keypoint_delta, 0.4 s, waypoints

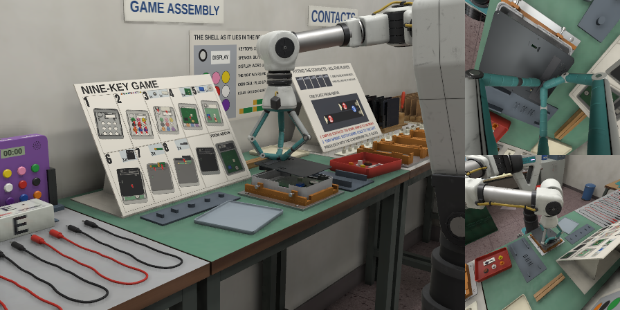R 117 321 1268, 2 100 -2, -76 3 66, 5, tips 0 -11 167, 5 6 166, -5 6 165. Camera 1151, 0 22 98, 100 -1 0

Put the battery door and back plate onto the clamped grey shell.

R496500486499499501506500495t500511494i493493495m507493495
